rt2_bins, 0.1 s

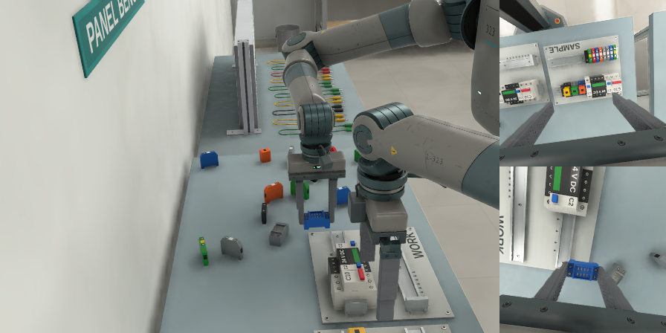R 452 -171 78, 0 -1 -100, 99 -17 0, 61. L 484 275 247, 0 0 -100, 17 98 0, 128. Base. Camera 766 928 834, -13 -87 -47, -98 18 -6

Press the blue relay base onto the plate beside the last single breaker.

0 122 146 124 128 128 128 153 128 128 128 128 128 128 0 128 128 128
